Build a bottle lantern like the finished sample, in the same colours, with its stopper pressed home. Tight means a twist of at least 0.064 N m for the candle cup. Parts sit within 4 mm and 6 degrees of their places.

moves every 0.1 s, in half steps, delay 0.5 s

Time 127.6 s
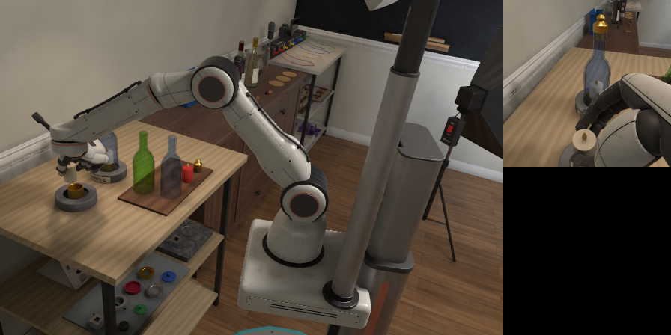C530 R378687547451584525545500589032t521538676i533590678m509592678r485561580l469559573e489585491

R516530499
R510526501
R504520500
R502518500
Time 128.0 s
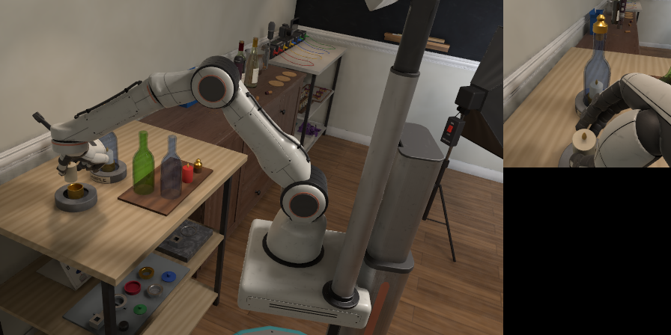C530 R378687548451584525545500589032t521538676i533590678m509592678r485561580l469559573e489585491

R502518498
R502516498
R502508500
hold
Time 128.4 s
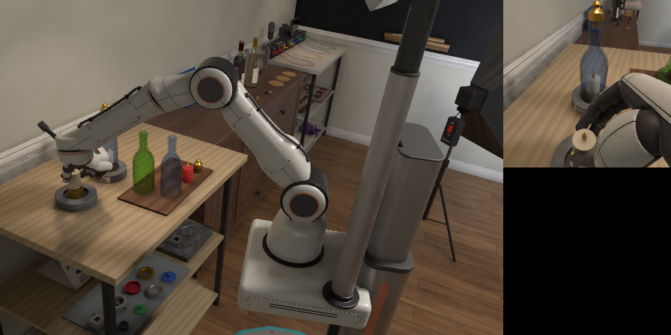C530 R381693548451584525545500589032t521538676i533590678m509592678r485561580l469559573e488586491

hold
Rt500504499i500498499m500498499
R502500500500502500500t499500500i500499500m500499500
Rt500499500i500501500m500501500
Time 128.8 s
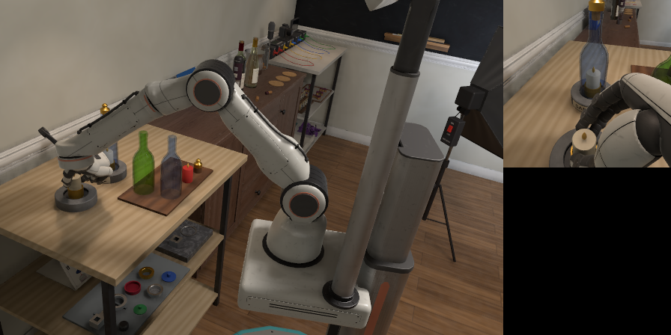C530 R381697548451584525545500589032t521538676i534590678m509593678r485561580l469559573e486588491

Rt500498500i500502500m500502500
Rt500498500i500503500m500503500
R502498500t500497500i500503500m500503500
Rt500492500i500511500m500509500r500497504l501498503
Rt500492500i500512500m500510500r501496505l501497505
Rt500495500r500499507l501497508
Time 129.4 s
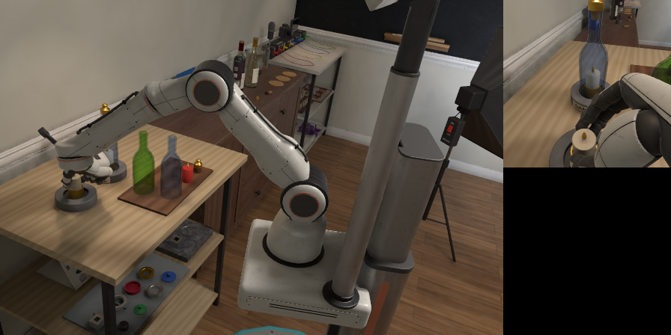C530 R381697548451584525546500589033t521537676i534590678m509593678r485561580l469559573e486588491

Rm500503500r500499504l500499505
R504496500t500504500i500497500m500496500r500499509l501499507
R510484497t501506500i500498500m500498500r500499506
R519468492t500503500m500498500r500500505
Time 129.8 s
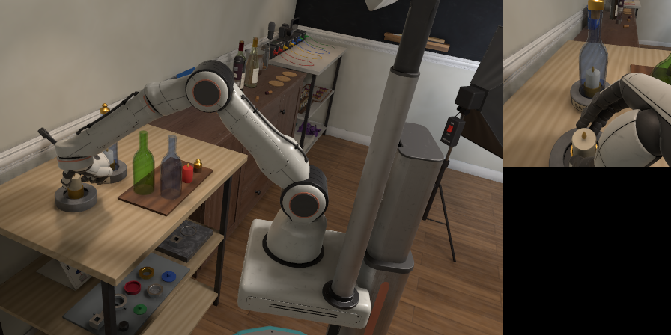C530 R381697548451584525546500589042t521533676i534596678m509598678r485560580l469559573e486588491

R527454486t500501500i500499500m500499500
R533446485t500504499i500497500m500496499r500500499l500501499
R549446488500502500500t500501500i499500500m500499500r500500501l500501500
R565448494500506500500t500499500i500499500
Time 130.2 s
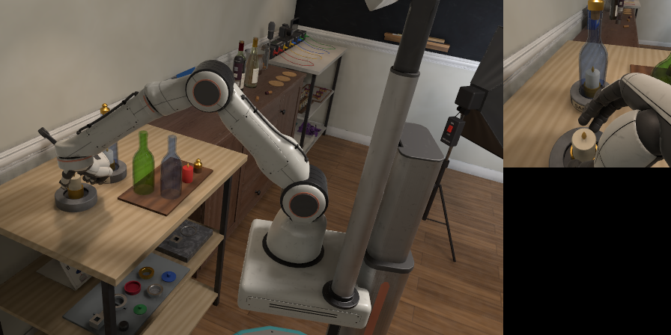C530 R381697548451584525546500589055t521529676i534604678m509605678r486557588l469556581e486588491

R576450499500506500500l501500501
R582448499500506500500
R589448498500506500500
R589446498500506500500
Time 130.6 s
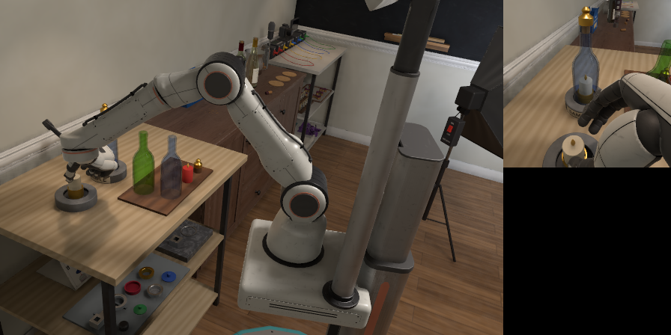C530 R386688545451583525546500589047t521533676i534602678m509601678r486557593l470555584e493581490

R589446498500506500500
R587446498500506498500
R587446498500506498500
R586446500500508500500
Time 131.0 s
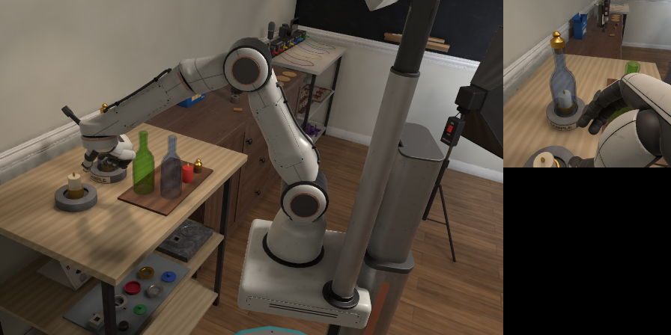C530 R402677544451583527549500587048t521532676i534601678m509601678r486557594l470556585e508571488

R590450506500508500500
R591454514500506498500
R590462528500506498500
R587470538500508498500
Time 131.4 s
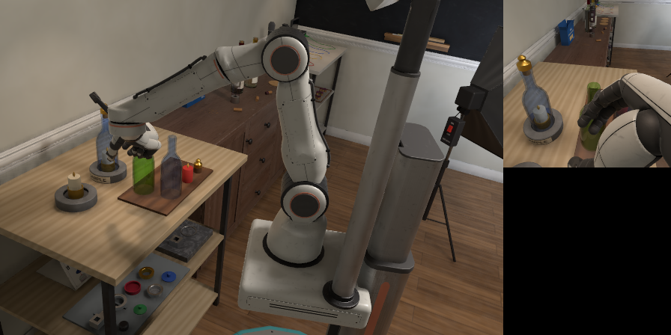C530 R421665544452583529552500585048t521532676i534601678m509601678r486557594l470556585e528564486

R578484547
R564496552502506498500
R544506546
R525510534500506500500
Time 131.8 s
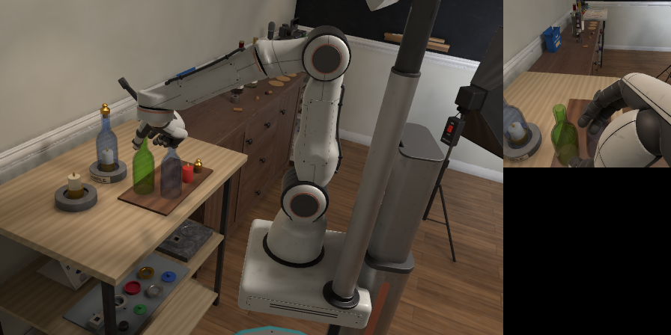C530 R440655545453582531556500583048t521532676i534601678m509601678r486557594l470556585e549561484

R510508519
hold
R500500500
hold
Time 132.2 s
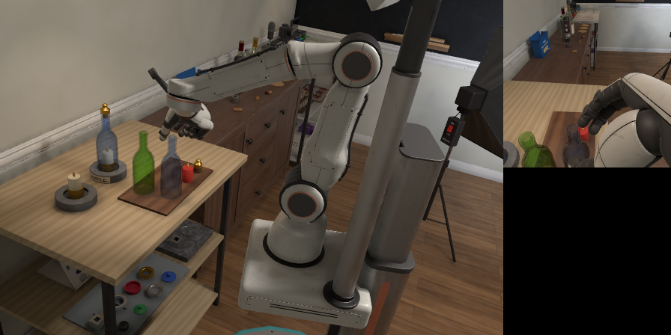C530 R456651553454583532558501581048t521532676i534601678m509601678r486557594l470556585e563562480

hold
hold
hold
R498500500
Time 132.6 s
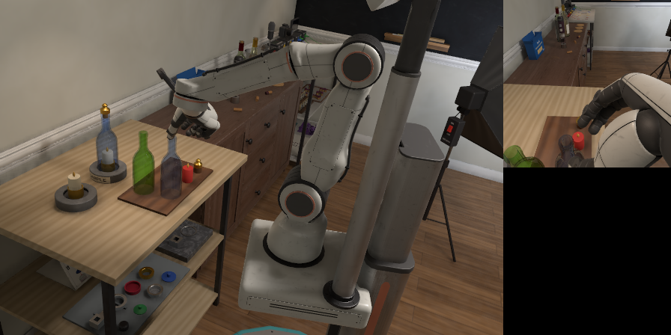C530 R461652559455583534561501580048t521532676i534601678m509601678r486557594l470556585e564562480

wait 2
R502500500
hold
R500506504
R499516512
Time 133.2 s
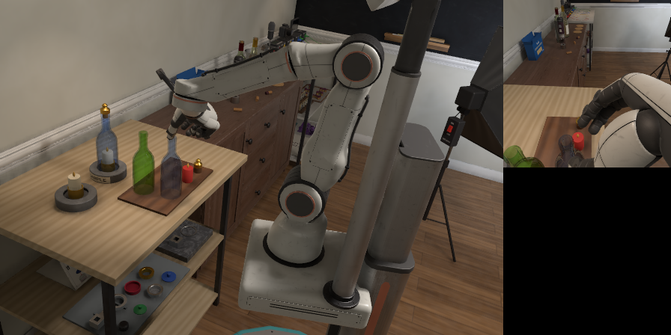C530 R461652559455583534561500579048t521532676i534601678m509601678r486557594l470556585e563562480

R494530520
R490540523
R486542523
R484536517
R485530513
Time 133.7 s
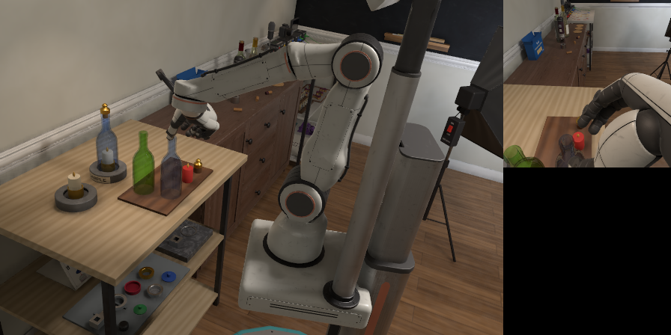C530 R460653559455583534561500579048t521532676i534601678m509601678r486557594l470556585e563562480

R487524511
R491518507
R498508504
hold
